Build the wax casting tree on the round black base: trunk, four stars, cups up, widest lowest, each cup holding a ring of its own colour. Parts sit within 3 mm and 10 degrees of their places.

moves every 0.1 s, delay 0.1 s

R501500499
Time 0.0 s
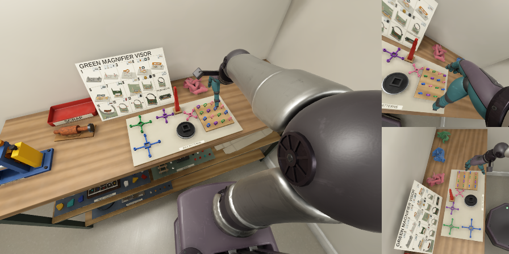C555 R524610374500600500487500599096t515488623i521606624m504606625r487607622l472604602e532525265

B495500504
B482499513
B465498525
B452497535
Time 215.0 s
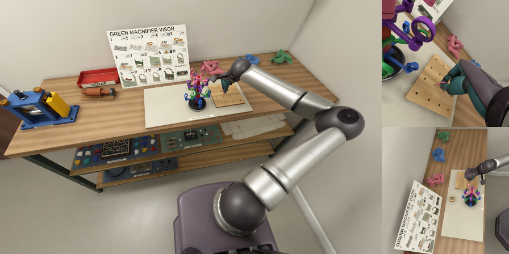C555 R546635413514599503480500598000t515541624i517550625m506544572r490541563l479539558e602583315

R493448496m500500497r500500497l501500497e492478497
R491455495m500500497r500500497e491481498
R489456494500499500500m500500497r500500497l500500498e491483499
R483451491501495500500m500500497r500500497l500500498e491483498
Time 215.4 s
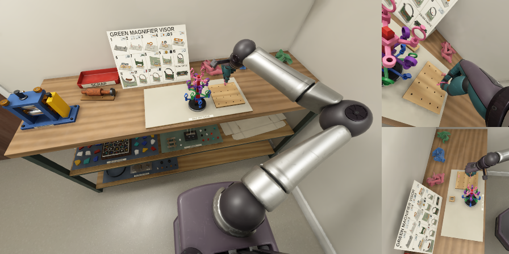C555 R544619412514599503479500598000t514541624i517550625m506544568r490540560l479539555e599576315

R474446486501490501500m500500497l500500498e491483498
R463449480502484501500m500500497r500501498l500501498e492486499
R453458474502480501500m500500497e493491502
R445473471503478501500m500501498r499501498l500501499e494497505
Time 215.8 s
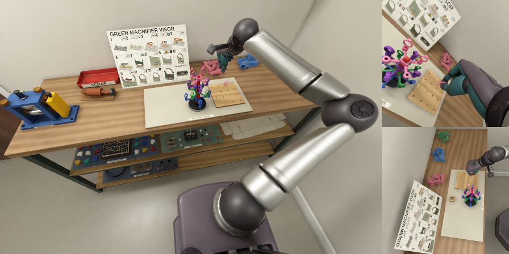C555 R533602407512599507465498593000t514541624i517550625m506544564r490541558l479540552e596571314

R441484469503478501500m500501498r499501499l500501499e494501509
R440492469503478501500e493502511
R443495470503479501500r500502499l500501499e492503513
R455500476502484501500e493504512
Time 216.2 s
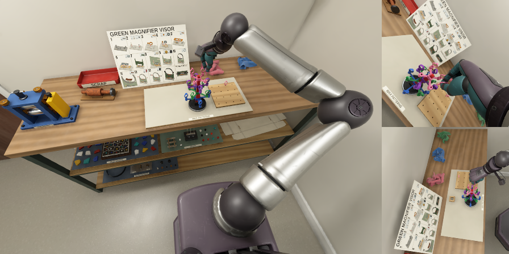C555 R513598397509599513442494581000t514541624i517550625m506545562r490542556l478541551e594571317

R469504483501489501500
R484505490
hold
hold
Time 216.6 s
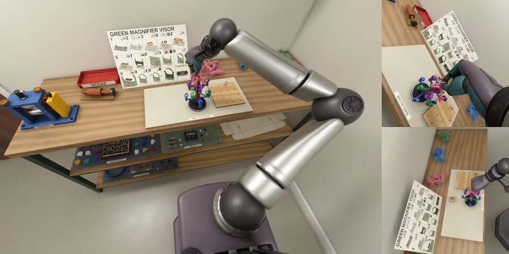C555 R504599393507599515434493575000t514541624i517550625m506545562r490543556l478542551e593572320

hold
hold
hold
hold
R501500499
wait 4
R500500499502500499500
R499501499504500498500
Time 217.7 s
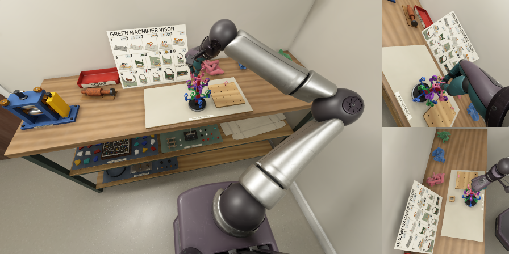C555 R505599393506599515434493575000t514541624i517550625m506545562r490543556l478542551e593572319

R499503498506500496500
R499504498507500495500
R499504498507500495500
R499503498506500496500
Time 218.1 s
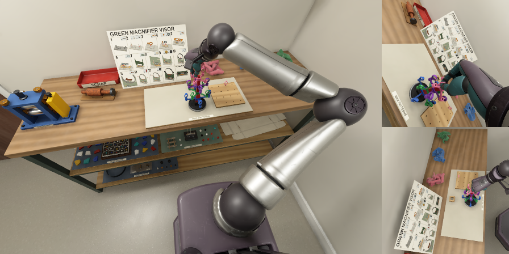C555 R505600393511597521434491575000t514541624i517550625m506545562r490543556l478542551e593570318

R499503498
R500503499
R500503499
R500503499
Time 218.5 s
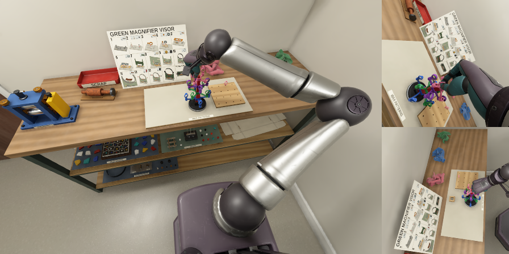C555 R504601393514596525434490574000t514541624i517550625m506545562r490543556l478542551e593569317

R500503499
R500503499
R500504499
R500504499
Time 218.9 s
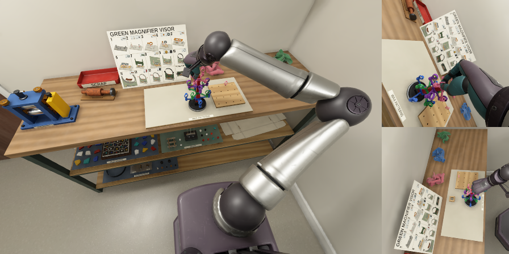C555 R504603393514596525434490574000t514541624i517550625m506545562r490543556l478542551e593569317

R501503499
R501502499
hold
hold
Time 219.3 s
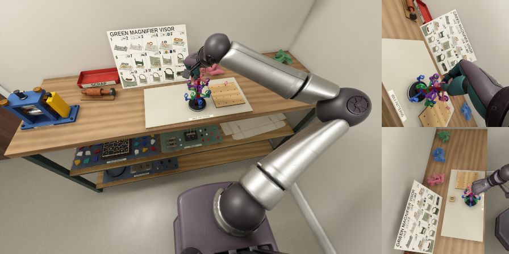C555 R505604393514596525434490574000t514541624i517550625m506545562r490543556l478542551e593570317

hold
Rt501506498i500495498m500499503r500499502l500499501
Rt501501500i499500500m500499507r500498505l501497503
Rt500493500i498510501m500499509r500499504l500499504
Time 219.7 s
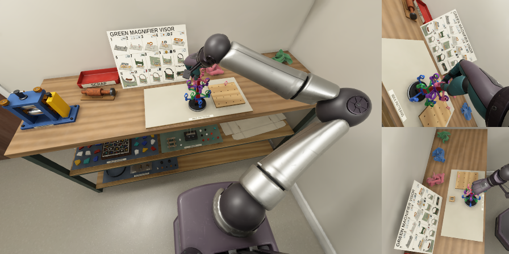C555 R505604393513596525434490574000t514540624i517551625m506544566r490542558l478540552e593570317

Rt501489500i499512500r500498506l500499503
Ri499512500m500500504r500499505l500501504
Rm500500502r500499505l501499504
Ri499503500m500500502r500500502l501499504
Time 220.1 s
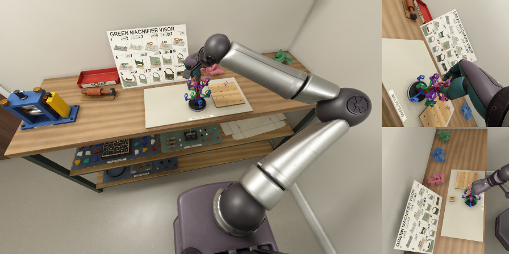C555 R505604393513596525434490574008t515530624i516563626m506544573r490540565l478540557e593570317

Rr500500501
R500498498
R499490497e498499502
R499480496e497496500
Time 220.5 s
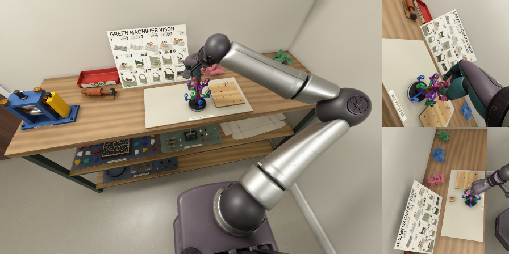C555 R504603393514596525434490574009t515529624i515564626m506544574r490540566l479539559e593570317

R504472497500501500500e497494498
R512473499499503500500
R529483504498508501500
R545498511497512502500e514504485
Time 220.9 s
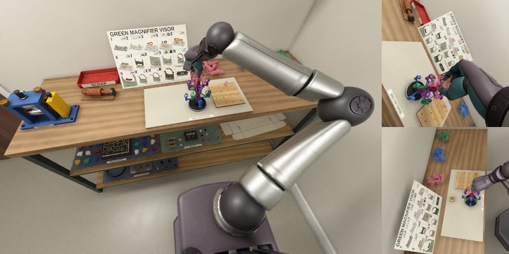C555 R508595393514596524436491576009t515529624i515564626m506544574r490540566l479539559e593568315

R552514522496514502500e516511489
R551526532496514502500e513516498
R545533539496513502500e507517506
R540537542496513502500e502517512
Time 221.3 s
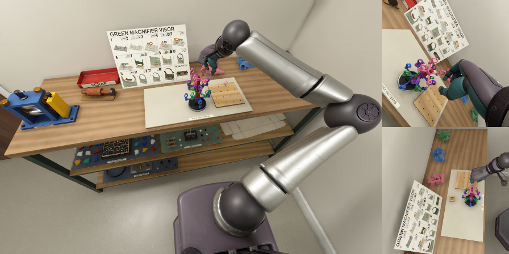C555 R525602402515598517450493586009t515529624i515564626m506544574r490540566l479539559e598572313

R536539544496513502500e499518516
R535539545497513501500e496519520
R533540546498512501500e495521522
R533540546498511501500e493522523
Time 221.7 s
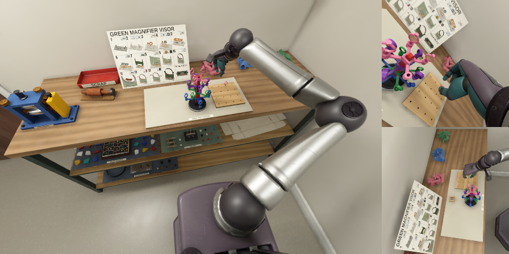C555 R537616417514598510463496593009t515529624i515564626m506544574r490540566l479539559e597579319

R532540546498511501500e491523524
R531540545498511501500e489524525
R528539539498510501500e489524523
R523537532498508501500e489522521
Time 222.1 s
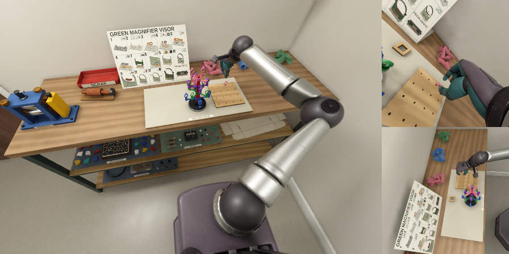C555 R548630433514599504476499597009t515529624i515564626m506544574r490540566l479539559e594587327

R515533520e494519513
R507527510e498514507
R502518503501501500500e501509502
hold
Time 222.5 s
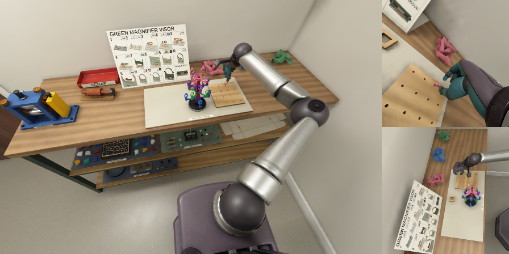C555 R552640438513599503480500598009t515529624i515564626m506544574r490540566l479539559e593592330

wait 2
R500499499
R500500499
R500506499
R501513499
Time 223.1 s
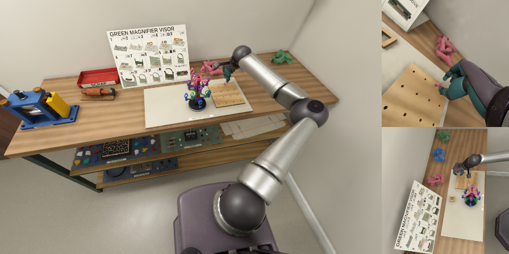C555 R552641438513599503480500598009t515529624i515564626m506544574r490540566l479539559e593592331

R501518499
R501518499
R500512499
hold
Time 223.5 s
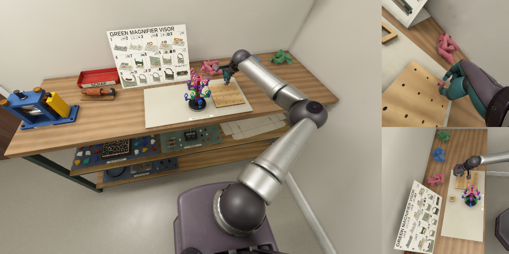C555 R552646438513599503480500598009t515529624i515564626m506544574r490540566l479539559e593595331

hold
Rt500504500i501495500
hold
Rt500504500i501494500
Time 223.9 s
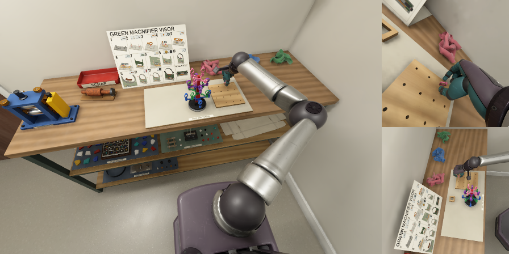C555 R552647438513599503480500598006t515531624i516562626m506544574r490540566l479539559e593595331

Rt499504500i500494500
Ri500495500
Rt500503500i501494500
Rt500504500i501495499
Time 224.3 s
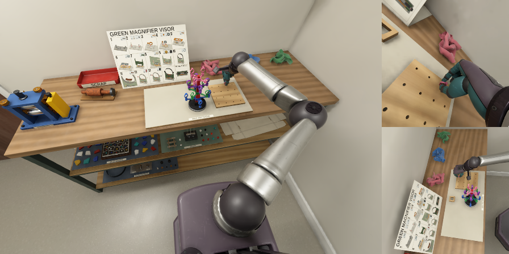C555 R552647438513599503480500598000t515536624i516555626m506544574r490540566l479539559e593595331

Rt500504500
R500498499t500504500
R499489498t500504500i500499500e499499501
R497478495500499500500t500501500i499500500e499493499
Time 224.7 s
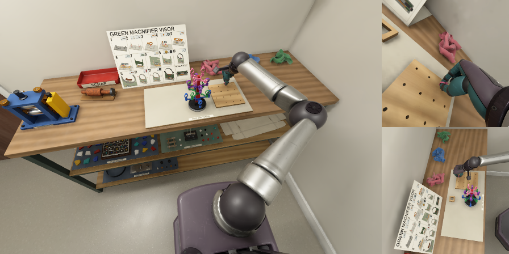C555 R552647438513599503480500598000t515539624i517552625m506544574r490540566l479539559e593595331

R490466486500498500500t501506498i501494498m500500499r500500499l500500499e501485494
R482458476501497500500t501509497i502490497m500500497r500500497l501500497e503477489
R475452468501497500500e504473485
R471449464501496500500m500500497r500500497l501501497e503471484
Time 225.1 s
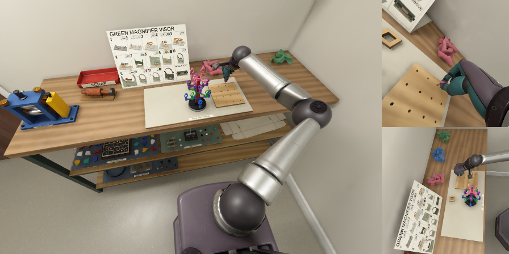C555 R549636434513599504478499598000t515541624i517551625m506544572r490540564l479539557e595588327

R470448463501496500500t501509497i501491497m500500497r500500497l501500497e501470484
R469448463501496500500m500500497l500500498e499470484
R469448462501496500500t501510497i501491497m500500497r500500497l500500498e498471484
R469449461501495500500m500500497l500501498e497473484
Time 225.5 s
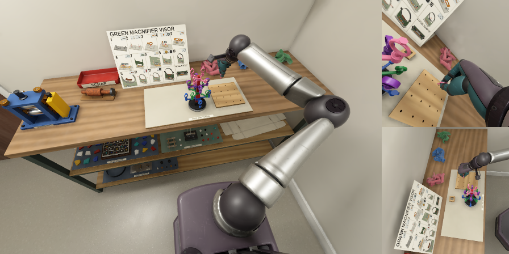C555 R539619422513599506474497596000t515540624i517550625m506544568r490540561l479539554e595578321

R468451459501495500500m500500497r500501497l500501498e497474484
R466456457501495500500m500500497e496475485
R463464455501495501500m500500497l500501499e496477485
R464474455501495501500m500501498r500501499l500501499e497481486
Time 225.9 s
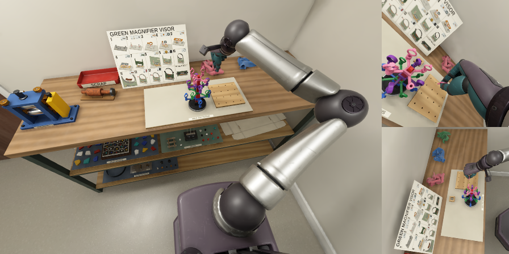C555 R527603408513599509468496595000t515540624i517550625m506544565r490541558l479540552e594569316

R470488462501496500500e499488489
R479498473501497500500m500501499r499501499l500501499
R489503485r499501499
hold
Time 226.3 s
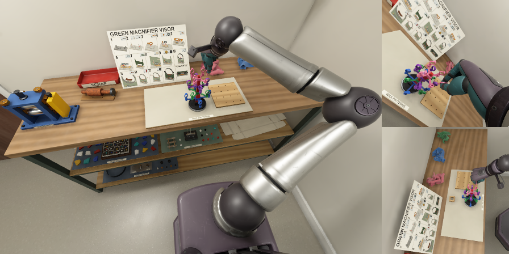C555 R518598397512599511464494593000t515540624i517550625m506545563r490542557l478542551e593566313

Rr500501499
hold
hold
R500500499499500499500
R499501500498500498500
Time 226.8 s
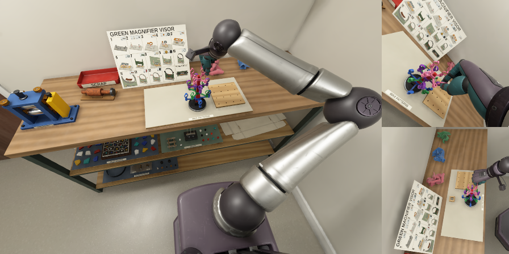C555 R517599396512599511464494593000t515540624i517550625m506545562r490543556l478542551e593565313

R499503500497500496500
R499504500496500495500
R499504500495500494500
R499503500495500495500
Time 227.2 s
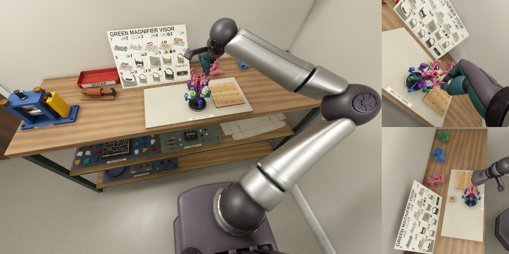C555 R517600396517598506463500593000t515540624i517550625m506545562r490543556l478542551e591564315

R499503500496500496500
R500503500
R500503499
R500503499
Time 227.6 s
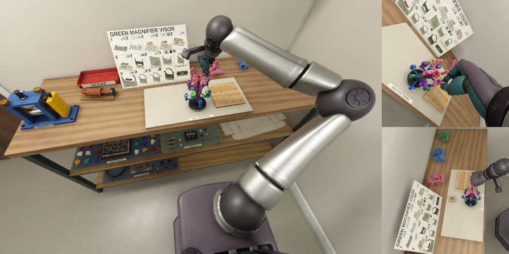C555 R517601396520598503463505593000t515540624i517550625m506545562r490543556l478542551e589563316

R500503498
R500503499
R500504499
R500504499
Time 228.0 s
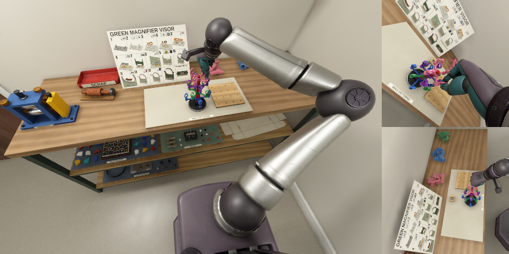C555 R517603396520598503463505593000t515540624i517550625m506545562r490543556l478542551e589563316

R500503499
R500502499
R500502499
hold
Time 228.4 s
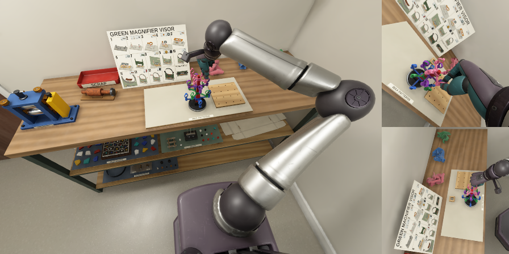C555 R517604396520598503464505593000t515540624i517550625m506545562r490543556l478542551e589564316

hold
hold
Rt501508498i501493498
Rt500503499i500498499
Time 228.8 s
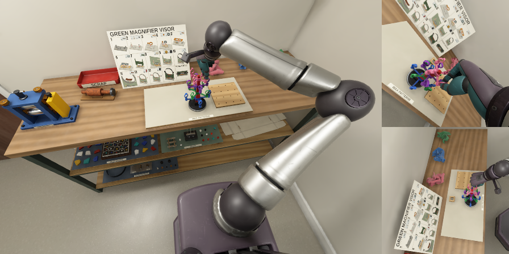C555 R517604396520598503464505593000t514540625i517550625m506545562r490543556l478542551e589564316

Rt500499500i500501500
Rt500497500i499503501
Rt501497499i499509502
Rt500491499i498514501m500499505r500498504l500498504
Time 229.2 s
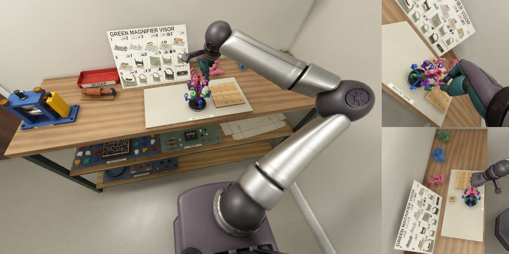C555 R517604396520598503463505593000t514536625i517552626m506545562r490543556l478542551e589564316

Rt501493500i498516501m500498507r500499504l500499503
Ri499508499m500499508r500498507l501498506
Rm500500505l501500503
Ri500500499m500500504r500500503l500500503
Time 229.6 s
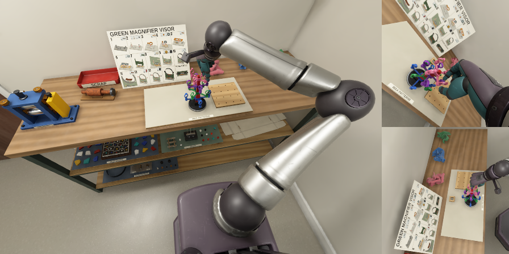C555 R517604396520598503463505593009t515529625i515564626m507543571r490540563l479540556e589564316

Rr500500502l500500502
Rm500500502r500500502
R500498499r500500502
R499490499l500500501
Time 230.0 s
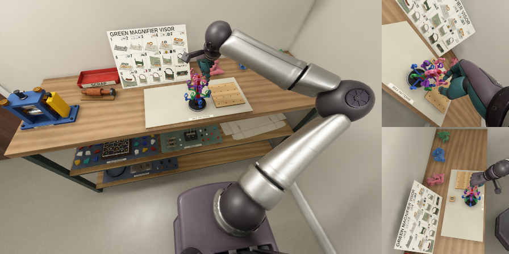C555 R517604396520598503463505593010t515529625i515564625m507543574r490540565l478540558e589564316

R500482499r500500501e497497500
R509477502500502502500e501499497
R521478506500504505500l501499501e508503494
R537480512500508508500e517509489
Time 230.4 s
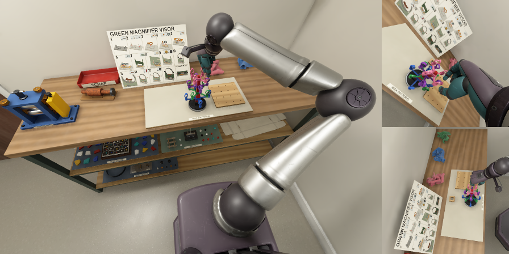C555 R519598397518598502465504594010t515529625i515564625m507543574r490540566l478539559e589563316

R549482515500510511500t500495500i500505500e521513487
R554483517499511512500t500485500i500515500e522515487
R552486516499510512500e520515488
R540493512499507509500e515512492
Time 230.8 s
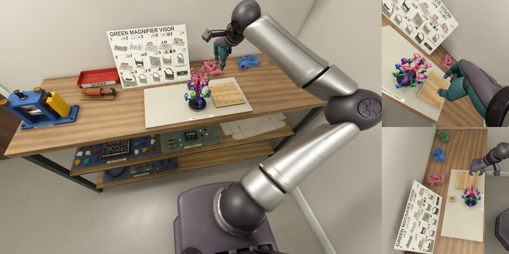C555 R535592402505600500476501597027t515518625i515577625m507543574r490540566l479539560e596568311

R526501507500505506500e511510494
R512504503
hold
hold
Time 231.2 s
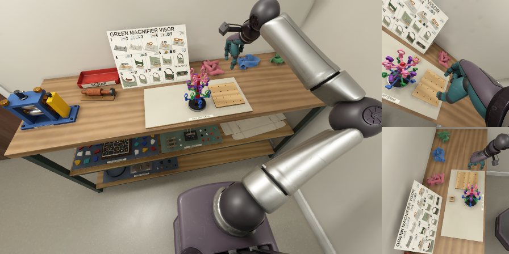C555 R542593404500600500480500598032t515514625i515579625m507543574r490540566l479539560e599570310

hold
hold
hold
hold
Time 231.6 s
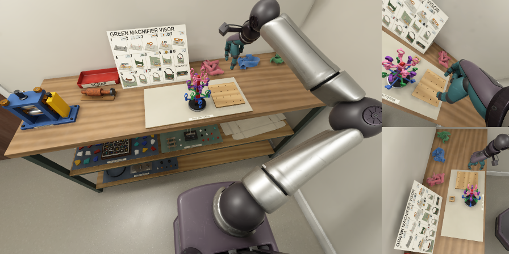C555 R542593404500600500480500598032t515514625i515579625m507543574r490540566l479539560e599570310

R499499498
hold
hold
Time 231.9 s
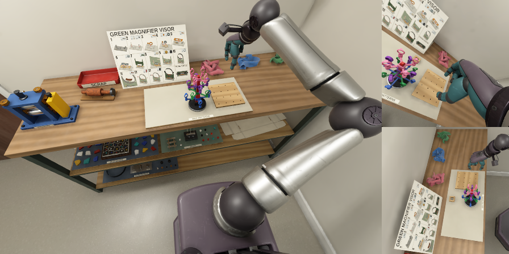C555 R542593404500600500480500598032t515514625i515579625m507543574r490540566l479539560e599570310

R499499499
hold
hold
hold
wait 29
done
